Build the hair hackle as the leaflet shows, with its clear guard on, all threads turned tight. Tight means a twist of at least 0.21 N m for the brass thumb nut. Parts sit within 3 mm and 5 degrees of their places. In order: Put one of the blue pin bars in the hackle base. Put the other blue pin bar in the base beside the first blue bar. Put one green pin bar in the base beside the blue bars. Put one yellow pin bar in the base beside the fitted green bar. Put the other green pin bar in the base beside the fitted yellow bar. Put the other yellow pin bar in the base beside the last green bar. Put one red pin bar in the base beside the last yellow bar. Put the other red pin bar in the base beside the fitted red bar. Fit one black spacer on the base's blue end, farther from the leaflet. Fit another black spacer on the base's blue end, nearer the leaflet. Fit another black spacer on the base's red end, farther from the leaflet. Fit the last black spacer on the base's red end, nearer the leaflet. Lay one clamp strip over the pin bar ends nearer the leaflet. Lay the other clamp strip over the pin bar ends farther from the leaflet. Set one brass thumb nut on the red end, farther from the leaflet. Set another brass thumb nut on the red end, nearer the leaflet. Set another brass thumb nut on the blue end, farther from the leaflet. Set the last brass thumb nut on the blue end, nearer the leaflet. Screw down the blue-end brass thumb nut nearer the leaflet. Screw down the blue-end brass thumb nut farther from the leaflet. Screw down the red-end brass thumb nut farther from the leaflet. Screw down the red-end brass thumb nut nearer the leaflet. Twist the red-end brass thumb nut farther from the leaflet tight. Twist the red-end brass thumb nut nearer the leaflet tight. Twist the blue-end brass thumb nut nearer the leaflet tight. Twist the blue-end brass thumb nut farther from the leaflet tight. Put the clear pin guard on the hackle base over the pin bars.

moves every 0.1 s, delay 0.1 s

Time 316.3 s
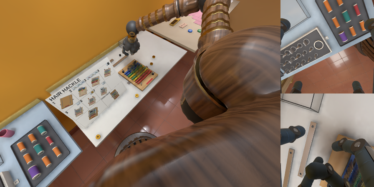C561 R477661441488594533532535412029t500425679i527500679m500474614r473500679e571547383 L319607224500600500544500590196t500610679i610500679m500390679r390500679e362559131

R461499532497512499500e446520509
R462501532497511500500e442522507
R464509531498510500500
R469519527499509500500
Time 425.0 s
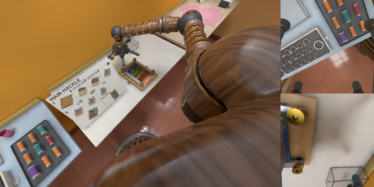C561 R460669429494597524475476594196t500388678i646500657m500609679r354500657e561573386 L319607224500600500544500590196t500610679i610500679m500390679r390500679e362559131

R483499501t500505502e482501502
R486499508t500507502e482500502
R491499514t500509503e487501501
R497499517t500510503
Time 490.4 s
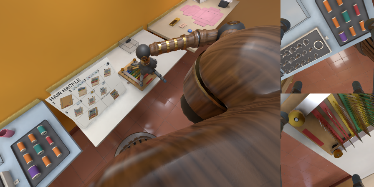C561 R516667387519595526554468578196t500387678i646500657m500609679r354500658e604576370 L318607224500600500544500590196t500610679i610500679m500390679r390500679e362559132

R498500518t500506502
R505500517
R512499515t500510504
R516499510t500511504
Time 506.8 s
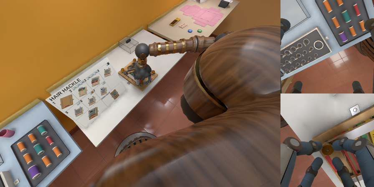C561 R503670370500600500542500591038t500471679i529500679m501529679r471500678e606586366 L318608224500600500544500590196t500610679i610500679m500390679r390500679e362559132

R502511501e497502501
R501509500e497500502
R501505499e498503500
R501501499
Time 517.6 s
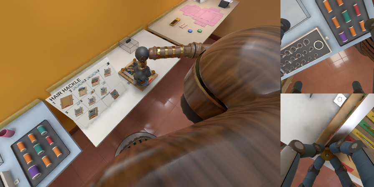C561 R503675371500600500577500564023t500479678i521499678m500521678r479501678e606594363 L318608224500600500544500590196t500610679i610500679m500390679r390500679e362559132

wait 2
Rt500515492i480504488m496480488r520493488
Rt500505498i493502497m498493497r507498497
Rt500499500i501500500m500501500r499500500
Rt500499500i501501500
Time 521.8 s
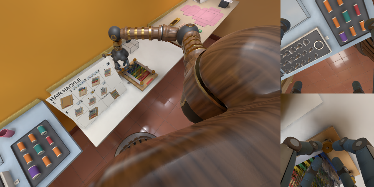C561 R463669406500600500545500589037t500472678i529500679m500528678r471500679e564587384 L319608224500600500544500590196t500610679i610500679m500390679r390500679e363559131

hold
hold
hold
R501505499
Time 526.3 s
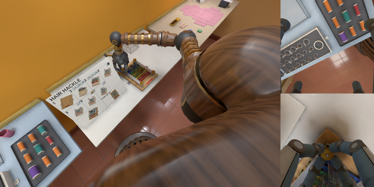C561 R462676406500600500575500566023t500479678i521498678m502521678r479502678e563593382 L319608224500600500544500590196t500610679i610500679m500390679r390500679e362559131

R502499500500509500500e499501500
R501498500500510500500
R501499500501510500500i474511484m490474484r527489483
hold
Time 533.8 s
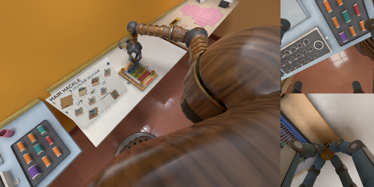C561 R488676435500600500557500582023t500478678i521498678m503521678r479502678e575589380 L319608224500600500544500590196t500610679i610500679m500390679r390500679e362559131

Ri472505483r527494483
R501499499500502500500
Rm494475484r527493483
hold
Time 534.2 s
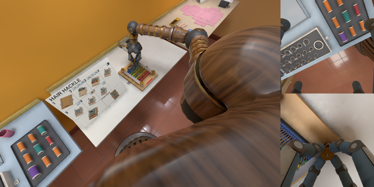C561 R488676435500600500563500578023t500478678i521498678m503521678r479502678e576590380 L319607224500600500544500590196t500610679i610500679m500390679r390500679e362559131

Ri472506483r527492484
hold
R501499500500502500500
R501499500500506500500
R501499499500509500500i472507483m493475484r527492483
R501499499500509500500
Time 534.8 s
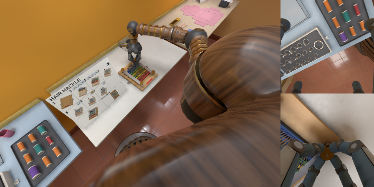C561 R488676435500600500567500574023t500479678i521498678m502521678r479501678e575590380 L319608224500600500544500590196t500610679i610500679m500390679r390500679e362559131

R501499500500507500500
hold
Ri473509483m491475484r527491483
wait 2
R501499499501506500500e499498501
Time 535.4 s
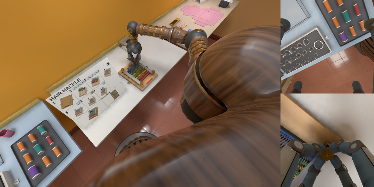C561 R488676435500600500572500569023t500479678i521498678m502521678r479501678e575591380 L319608224500600500544500590196t500610679i610500679m500390679r390500679e362559131

R501499499501510500500
R501499500500510500500
R501499500500509500500
R501499500500507500500
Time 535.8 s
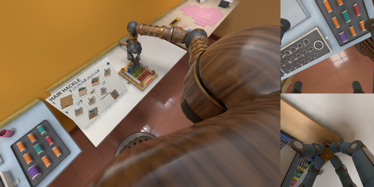C561 R488675435500600500578500562023t500479678i521498678m502521678r479501678e575590380 L319607224500600500544500590196t500610679i610500679m500390679r390500679e362558131

Rt501518489i473510483m490475484r527490483
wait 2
Rt500509495i486504493m496487493r514496493
Rt500500501i499500500m500499500r501500500
Rt500499500i501500500m500501500r499500500
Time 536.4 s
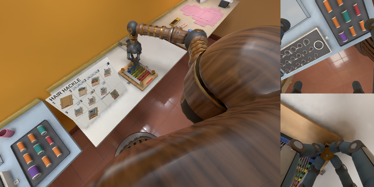C561 R488675435500600500581500559023t500478678i521498678m502521678r479501678e575591380 L319607224500600500544500590196t500610679i610500679m500390679r390500679e362559131

Rt500499500i501501500m499502500r498499500
Rt500499499i502501499m499502499r498499499
Rt500498499i502501499m499502499r498499499
Rt500497499i504501499m500503500r497499499
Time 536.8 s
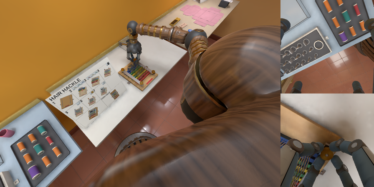C561 R488675435500600500582500558028t500476679i523497679m503523678r476502679e575591380 L319607224500600500544500590196t500610679i610500679m500390679r390500679e362559131

R501499499t500497499
Rt500498501i504501501m499503501r498500501
Rt500499501i503501501r498499501
Rt500499501i502502501m498502501
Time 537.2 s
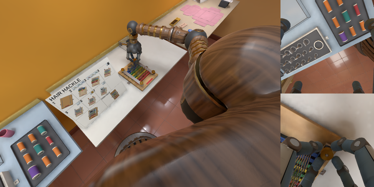C561 R488675435500600500582500557035t500472678i527498678m502526678r473501678e575591380 L319607224500600500544500590196t500610679i610500679m500390679r390500679e362559131

hold
Rm499502500
Rm499501500r499500500
R501498499
R501495499
R501494500
hold
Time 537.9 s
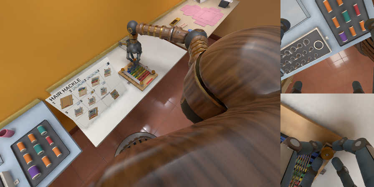C561 R488674435500600500582500557037t500472679i528500679m500528678r471500679e575590380 L319607224500600500544500590196t500610679i610500679m500390679r390500679e362559131

hold
hold
R502494499
R502486499
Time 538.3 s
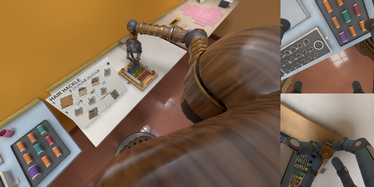C561 R488673435500600500582500557037t500472679i528500679m500528678r471500679e575590380 L319607224500600500544500590196t500610679i610500679m500390679r390500679e362559131

R501477500e500487503
R501470500e500483504
R501468499e501483503
R501470499e500485503
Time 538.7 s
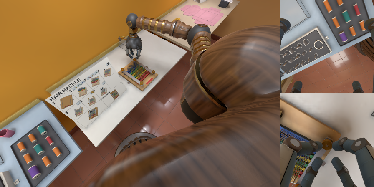C561 R488663435500600501582499557037t500472679i528500679m500528678r471500679e577585381 L319607224500600500544500590196t500610679i610500679m500390679r390500679e362559131

R501477500e499490502
R501486500e499494501
R501493500
hold
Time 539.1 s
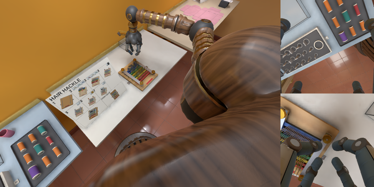C561 R488654435500600501582500557037t500472679i528500679m500528678r471500679e578580381 L319607224500600500544500590196t500610679i610500679m500390679r390500679e362559131

hold
B500499501
B501493505
B503480514
B505466525
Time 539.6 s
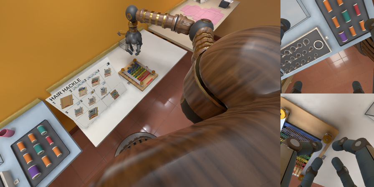C561 R488654435500600500582499557037t500472679i528500679m500528678r471500679e578580382 L319608224500600500544499590196t500610679i610500679m500390679r390500679e363559132

B507455533
B509447538
B510443541
B510443543
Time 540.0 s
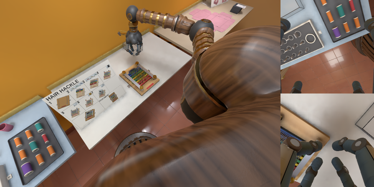C561 R489654436500600500582500557037t500472679i528500679m500528678r471500679e578580382 L319607225500600500544500590196t500610679i610500679m500390679r390500679e362558132

B509446541
B508453536
B506463528
B504474519
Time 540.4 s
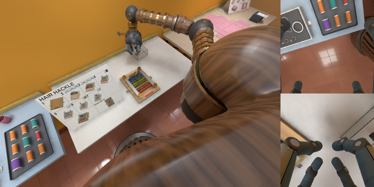C561 R487654435500600500582500557037t500472679i528500679m500528678r471500679e577580381 L318607224500600500544500590196t500610679i610500679m500390679r390500679e362559131

B502487510
hold
hold
hold
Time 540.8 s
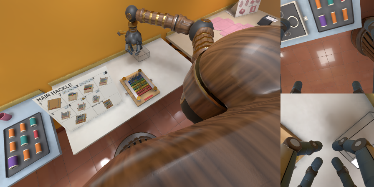C561 R487654435500600500582500557037t500472679i528500679m500528678r471500679e576580381 L318607224500600500544500590196t500610679i610500679m500390679r390500679e362559130

hold
hold
hold
hold
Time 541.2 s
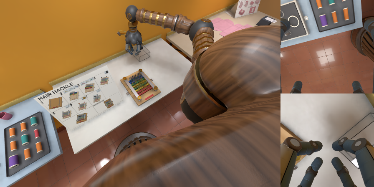C561 R488654435500600500582499557037t500472679i528500679m500528678r471500679e578580382 L319608224500600500544500590196t500610679i610500679m500390679r390500679e362559131

hold
hold
R502496503t500496500i504500500m500505500r496500500
R504493508t500490500i510500500m500510500r490500500
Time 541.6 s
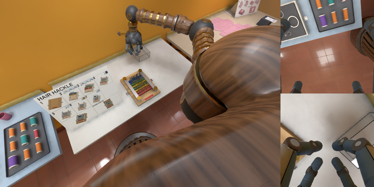C561 R488654435500600500582500557037t500472679i528500679m500528678r471500679e578580381 L319607224500600500544500590196t500610679i610500679m500390679r390500679e362559131

R508496517t500485500i515500500m500515500r485500500
R511501526t500484500i517500500m500517500r483500500
R514505533500501500500t500489500
R515508538e485499504
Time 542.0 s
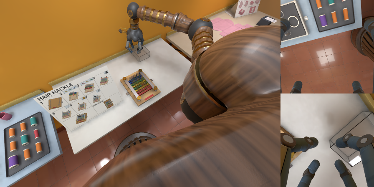C561 R491653443500600500582500557065t500457679i541500679m500542678r458500679e576579382 L319607224500600500544500590196t500610679i610500679m500390679r390500679e362559131

R516510540e481499505
R516510539e478503505
R513511532501501500500e479502504
R510511525
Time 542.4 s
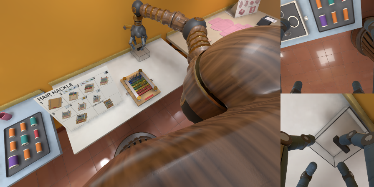C561 R497657460500600499582500557078t500452679i548500679m500549678r451500679e568579384 L319607224500600500544500590196t500610679i610500679m500390679r390500679e362559131

R507508517
R504506508
R503503503
R502501500
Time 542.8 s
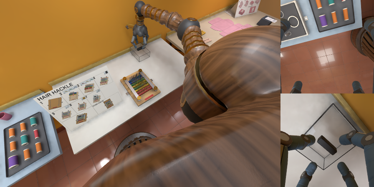C561 R500661468500600499583500556078t500452679i548500679m500549678r451500679e562580385 L319607224500600500544500590196t500610679i610500679m500390679r390500679e363559131

hold
hold
R499504499
R498510499
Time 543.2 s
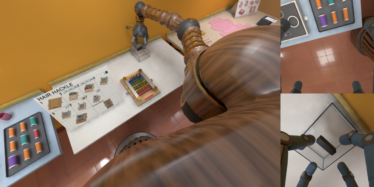C561 R500662468500600500583500556078t500452679i548500679m500549678r451500679e562580385 L319607224500600500544500590196t500610679i610500679m500390679r390500679e362559131

R499515498
R500516498
R500514499
R501509499
